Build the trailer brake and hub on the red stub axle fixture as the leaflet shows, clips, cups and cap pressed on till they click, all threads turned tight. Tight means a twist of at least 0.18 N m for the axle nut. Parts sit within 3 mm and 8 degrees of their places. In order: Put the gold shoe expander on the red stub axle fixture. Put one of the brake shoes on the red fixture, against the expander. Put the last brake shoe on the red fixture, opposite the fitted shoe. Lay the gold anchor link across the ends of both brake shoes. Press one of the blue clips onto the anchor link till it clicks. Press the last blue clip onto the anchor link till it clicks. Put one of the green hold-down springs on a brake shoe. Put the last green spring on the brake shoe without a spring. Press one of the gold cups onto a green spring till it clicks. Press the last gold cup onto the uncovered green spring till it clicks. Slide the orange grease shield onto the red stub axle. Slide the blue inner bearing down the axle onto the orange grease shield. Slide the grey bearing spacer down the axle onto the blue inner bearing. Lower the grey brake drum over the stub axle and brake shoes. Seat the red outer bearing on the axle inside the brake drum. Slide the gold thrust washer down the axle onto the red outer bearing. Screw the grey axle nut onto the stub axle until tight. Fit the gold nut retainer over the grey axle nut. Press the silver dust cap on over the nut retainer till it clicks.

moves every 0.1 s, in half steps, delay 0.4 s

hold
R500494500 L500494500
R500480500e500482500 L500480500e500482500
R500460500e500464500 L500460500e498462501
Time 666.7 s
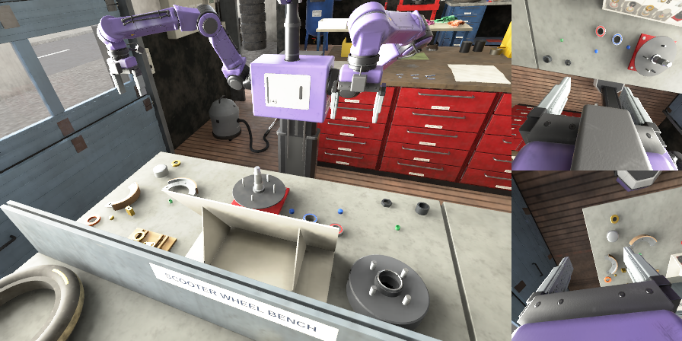C536 R373588506500600500593500463094e451534538 L559585416500600500407500537094e616547475

R500444500e501448502 L500444500e498446501
R501436502e499444502 L501438502e496442501
R501440502e499446502 L501440502e498444501
R500450500e500446500 L501450502e502448499
R500470500e501458498 L500468500e506462498
hold
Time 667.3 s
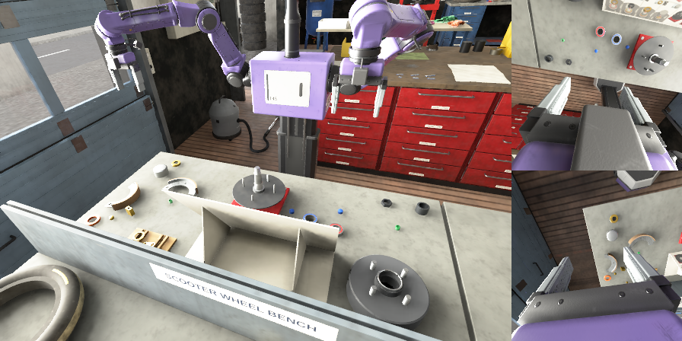C536 R373581506500600500593500463094e451527538 L559578415500600500407500537094e615540475

hold
hold
hold
hold
hold
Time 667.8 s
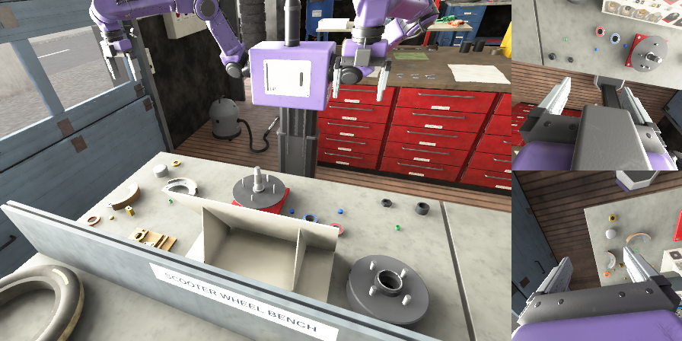C536 R373573506500600500593500463094e451520538 L559570416500600500407500537094e616533475

L500500500 B507500506
B520500517
B536501532
R499504484 L500506485 B550502544
B558503551
R502504483 L503506487 B560503551
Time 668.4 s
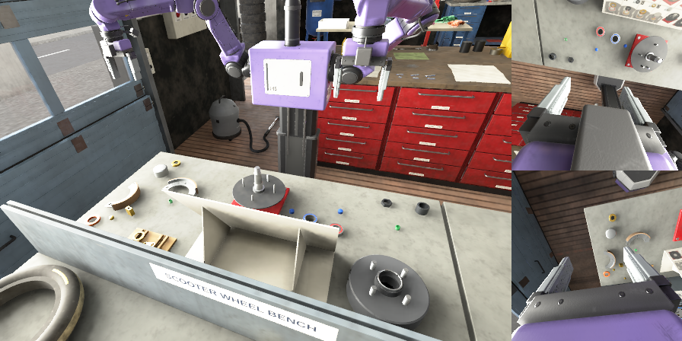C536 R374573504500600500593500464094e451520537 L560569415500600500407500536094e616533475

B555502547
B545502538
B530501526
R499496514
R497496514 L497496510
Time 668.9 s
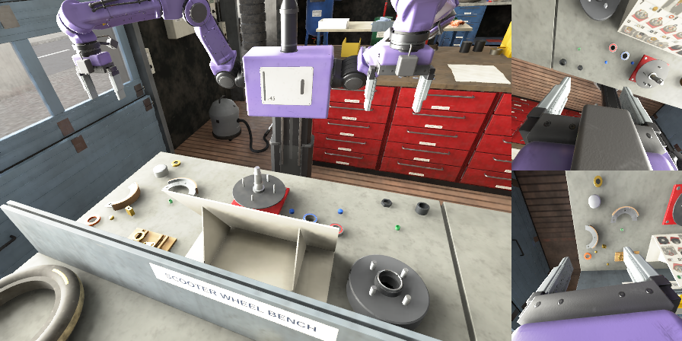C536 R378574447500600501598500480094e448520494 L577571392500600501402500520094e621533462

hold
hold
L500500498
hold
hold
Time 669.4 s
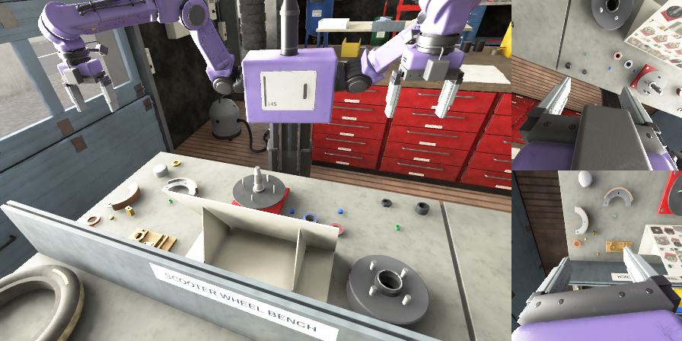C536 R380574434500600500599500485094e449520483 L582570388500600500401500515094e623533459

hold
hold
hold
hold
hold
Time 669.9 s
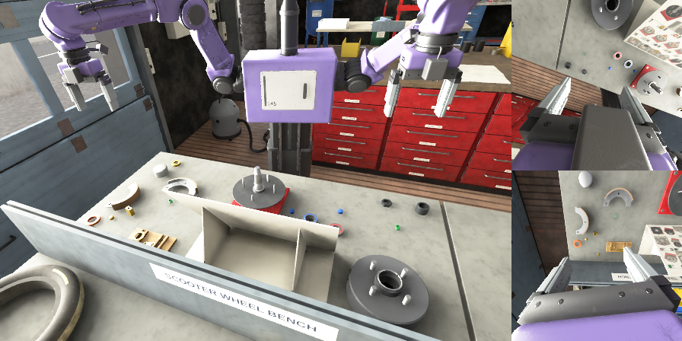C536 R380574434500600500599500485094e448520483 L582570387500600500401500515094e623533459

R500502498500500500460
R500514498500494500460
R498532498500486500460
R495564492500472500468
R491592489500460500500
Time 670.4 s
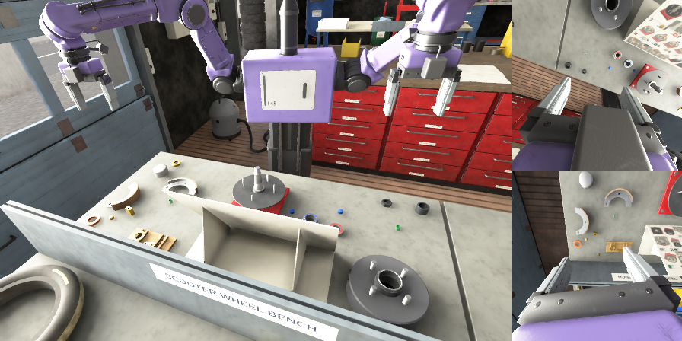C536 R380573434500600500599500485094e448520483 L581570388500600500401500515094e623533459

R489614483500452500500
R489626483500446500500e478522473
R489628483500444500500
R491630485500444500500
R491628483500444502500
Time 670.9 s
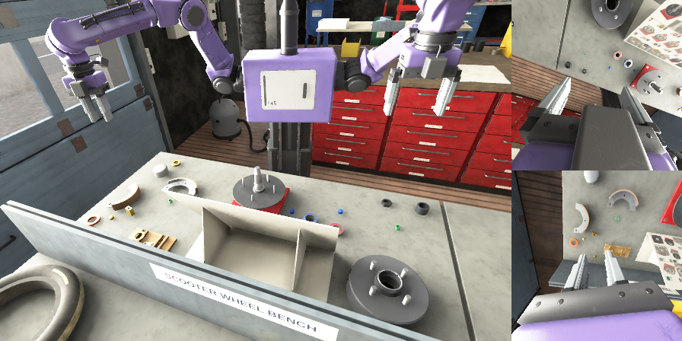C536 R379584433500600500600500501032e447521482 L582570388500600500401500515094e623533459

R491630483498444502500
R491630483498444502500
R489630483498444500500e456552469
R489630483500444500500
R489628483500446500500
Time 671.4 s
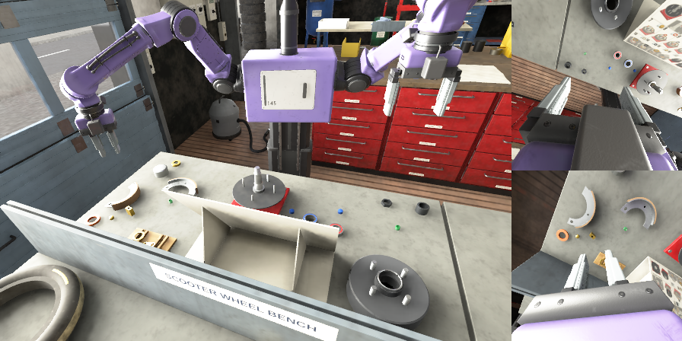C536 R377614429500600500590500544032e439528475 L581570388500600500401500515094e623533459

R491620485500448500500
R493606486498454500500
R493584490498470502500
R498560494498484502500
R498534498
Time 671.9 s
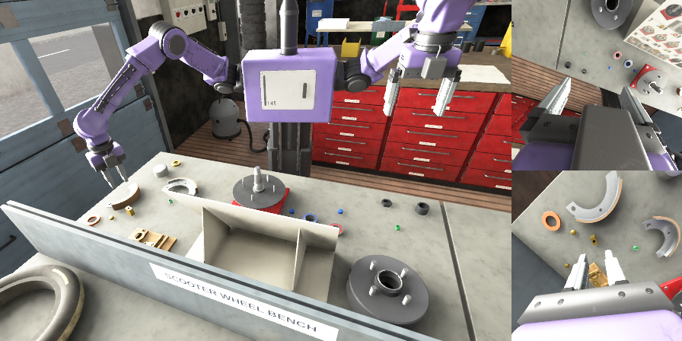C536 R375639426500600501568499573032e431537470 L581570388500600500401500515094e623533459

hold
hold
hold
R500514500
R500530500
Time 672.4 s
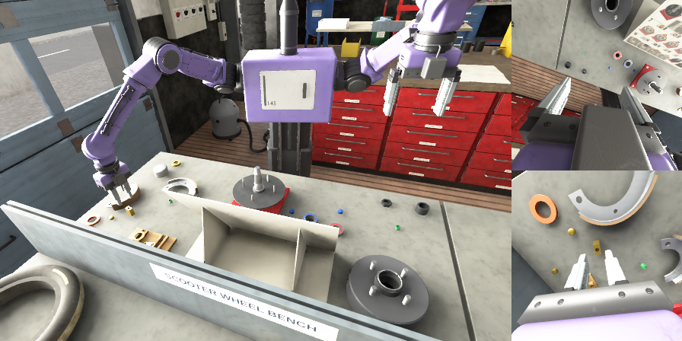C536 R374654424500600500554500584032e425547467 L581570388500600500401500515094e623533459

R502548500
R500556500
R500554500
R500546500
R500528500
hold
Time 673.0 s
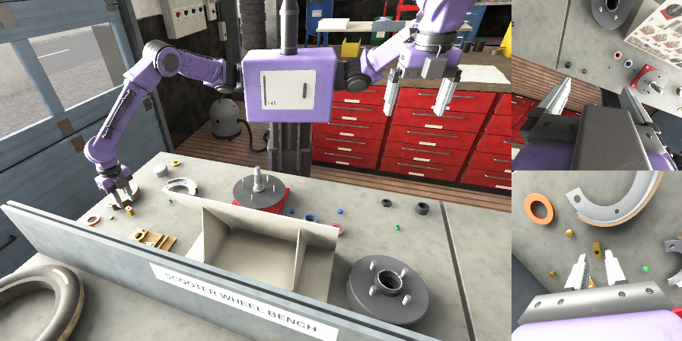C536 R374658424500600500554500584032e424550466 L582570388500600500401500515094e623533459

R500502500
R500498500500498500468
hold
R500500500
hold
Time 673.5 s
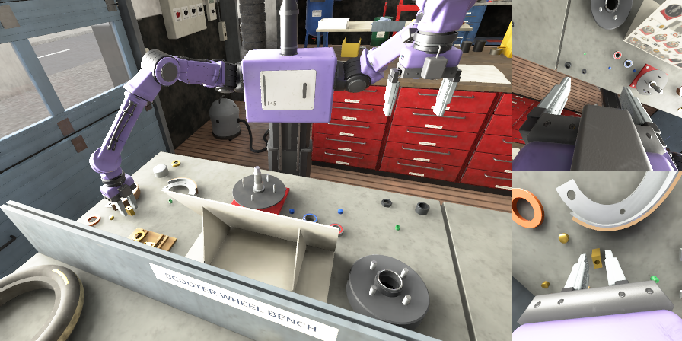C536 R374666424500600500554500584032e422555464 L581570388500600500401500515094e623533459

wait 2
R500484502e508490499
R506468502
R528456498500488500500
R560456498500474500500
R594462496500458500500
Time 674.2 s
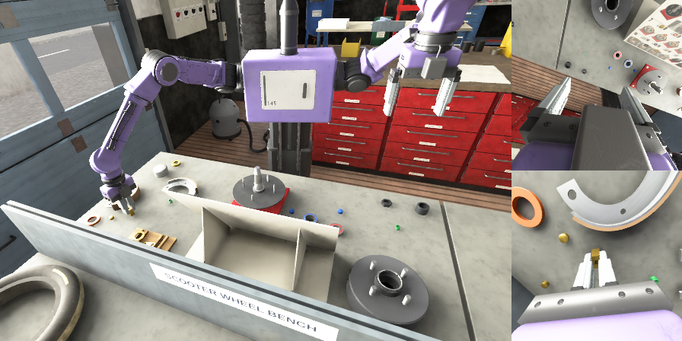C536 R374666424500600500554500584013e422555464 L581570388500600500401500515094e623533459

R618468496500448500500
R632474495500440498500
R638478495502438498500e563444506
R638480495502438498500e565450506
R638480495502438500500
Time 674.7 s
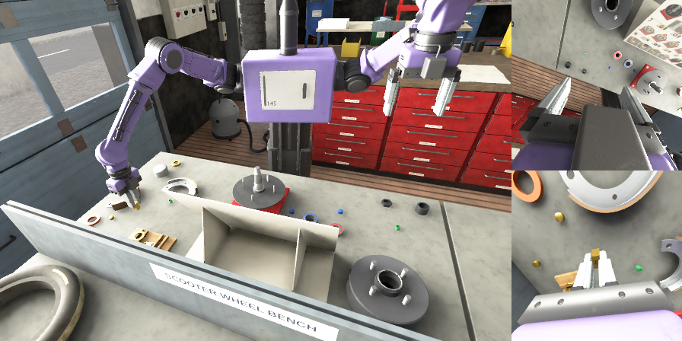C536 R387658424499600500536501593013e430544466 L581570388500600500401500515094e623533459

R638480495500438500500
R638478495500438500500
R638478495500438498500
R638478495500438498500
R638478495500438498500e559474514
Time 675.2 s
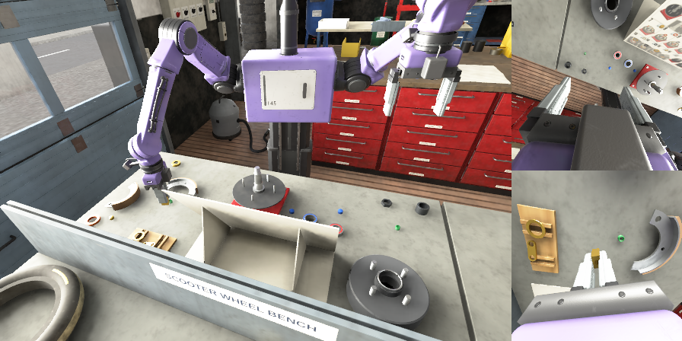C536 R415654422499600500492500600013e443533467 L581570388500600500401500515094e623533459

R638478495500438500500
R638478495500438500500
R638478495500438500500
R636480495502438498500
R636480493502438498500e549494507
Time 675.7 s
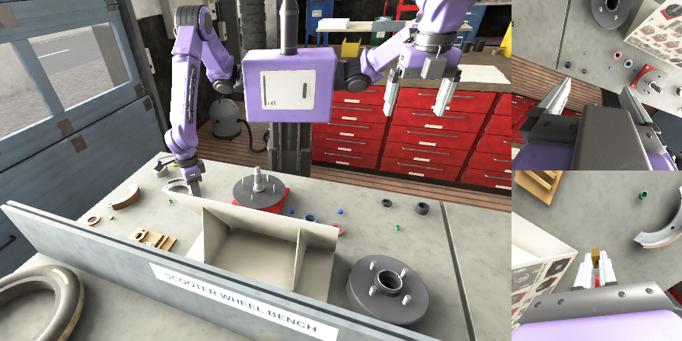C536 R441649421499600500453500588013e453528470 L581570388500600500401500515094e623533459

R634480493502440498500
R626482494500444498500
R596492496500458498500
R560504498500474498500
hold
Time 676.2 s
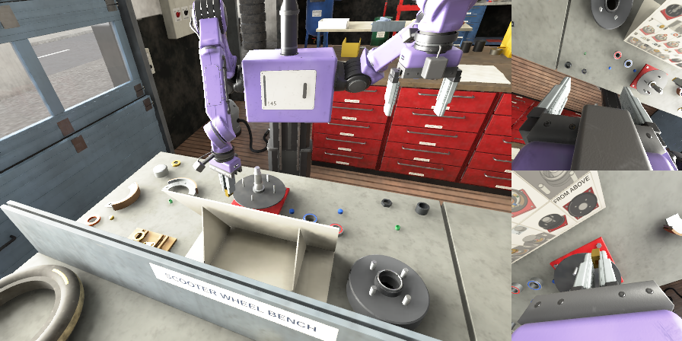C536 R473645420499600500416499555013e467525472 L581570388500600500401500515094e623533459

R508506499
R500502500
hold
hold
R500502502
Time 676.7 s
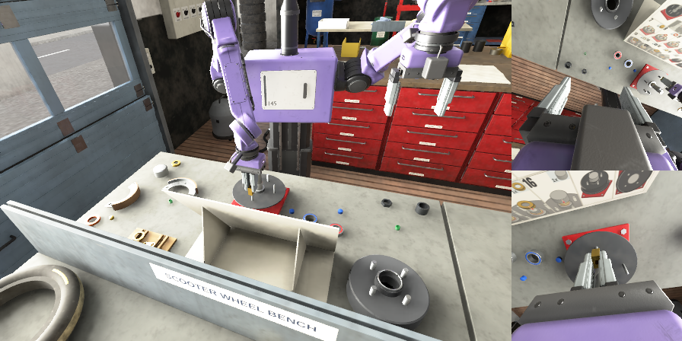C536 R486645419500600500407500537013e471525472 L582570388500600500401500515094e623533459

R502506502
R500512500
R500516500
R500524500
R500530500
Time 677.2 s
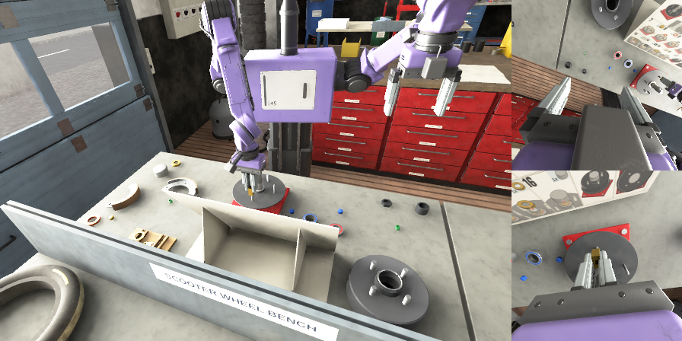C536 R486645420500600500407500538013e471526471 L582570388500600500401500515094e623533459

R500534500
R500532500
R500522500
hold
hold
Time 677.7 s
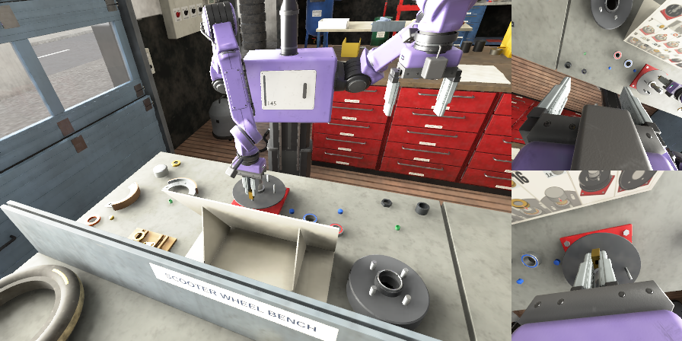C536 R486650420500600500407500538013e472529468 L582570388500600500401500515094e623533459

hold
hold
R500502500500500500513
hold
hold
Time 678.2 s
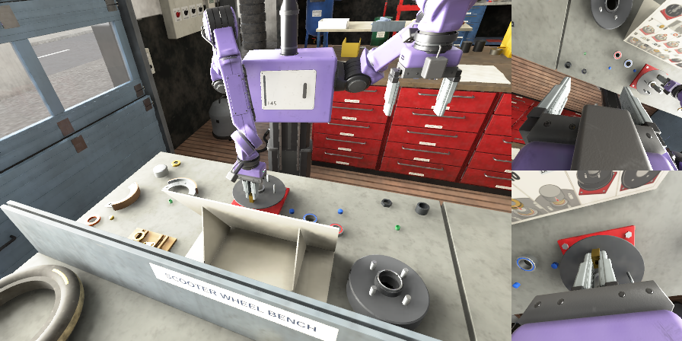C536 R486653419500600500407500538013e472530467 L582570388500600500401500515094e623533459

hold
R500496502
R500484502
R496470502500502500500
R482460505500512500500e496474526
R461460511500526500500e490472531
R429470519500546500500e484474531
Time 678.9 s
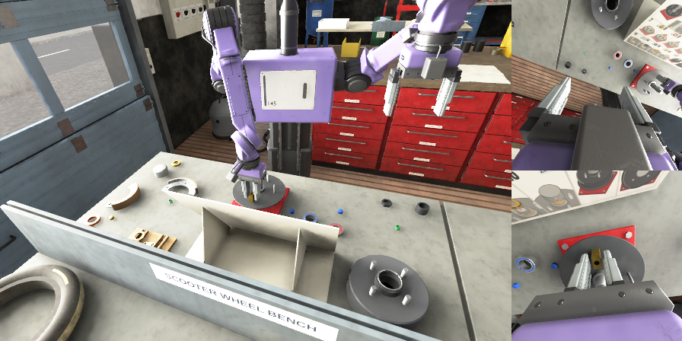C536 R486653419500600500407500538026e472530467 L582570388500600500401500515094e623533459

R403484525500562500497
R386492530500574500500
R380496530502576500500
R380496532502578500500
R380496530502576502500
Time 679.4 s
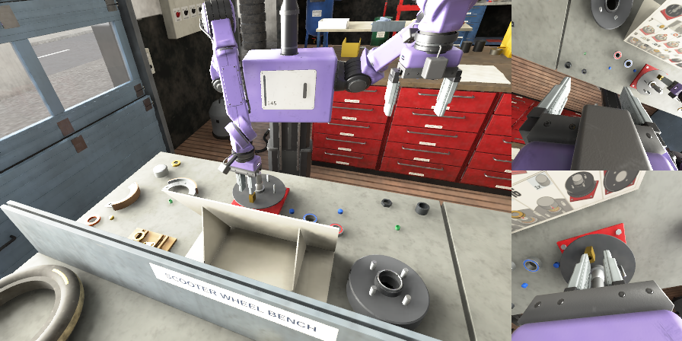C536 R479646422500600500415500552026e469524473 L582570388500600500401500515094e623533459

R382496532500578502500e475494510
R382496532500576502500e476496508
R382496532500576502500
R380496530500576502500
R380498530500578502500
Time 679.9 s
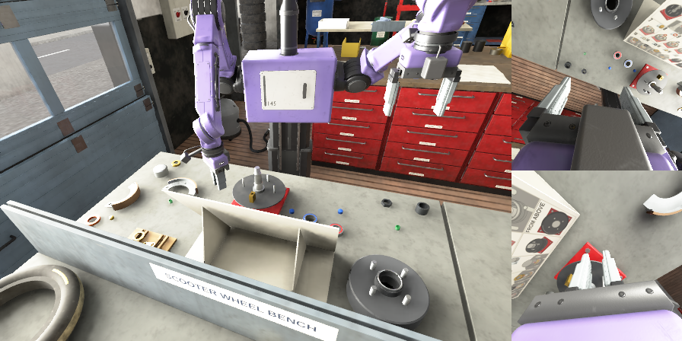C536 R457645427501600500451500587023e462522476 L581570388500600500401500515094e623533459

R380498530500578500500
R380498532500578500500
R380496532502576500500e465514490
R380496532502576502500
R382496530500576502500
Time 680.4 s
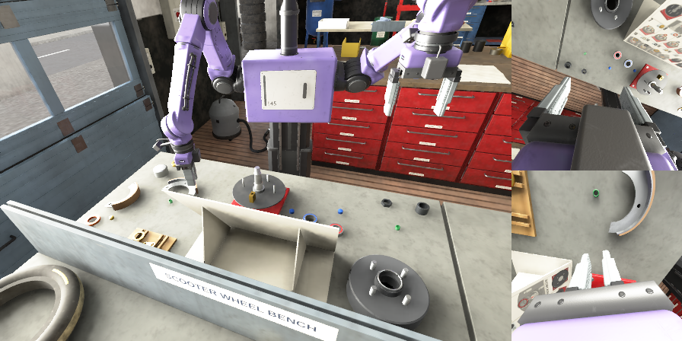C536 R432644434500600500504500600023e456522478 L582570388500600500401500515094e623533459

R382496530500576502500
R382496530500576502500
R380496532500576500500
R382496532500578500500e455534483
R392496529500578500500
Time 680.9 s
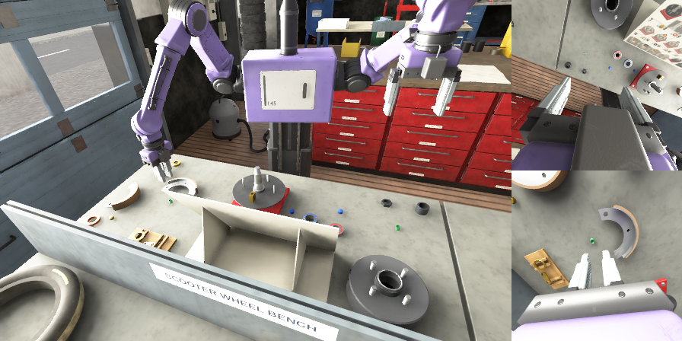C536 R407644440501600500557500582023e447524476 L581570388500600500401500515094e623533459

R405502524502578502500
R427526519502570502500
R447552514500562502500
R468564508500540502500
R486558503
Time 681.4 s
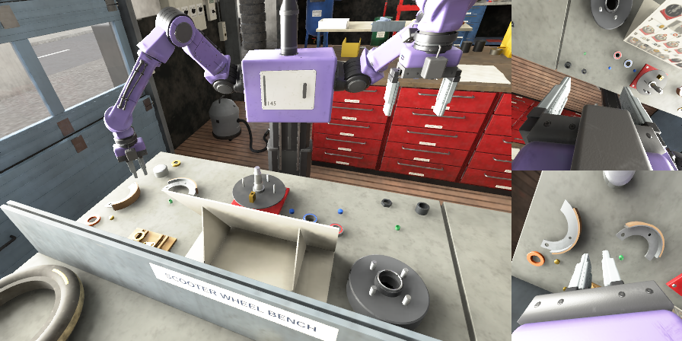C536 R382643447501600500592499539023e437531474 L581570388500600500401500515094e623533459

R496536502
R502516500
hold
hold
hold
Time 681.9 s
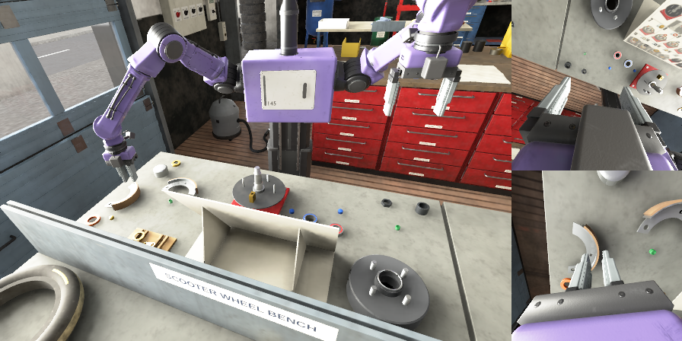C536 R371652449500600501600500500023e429540469 L581570388500600500401500515094e623533459

R500514500
R500530498
R502548500
R502556500
R502554500
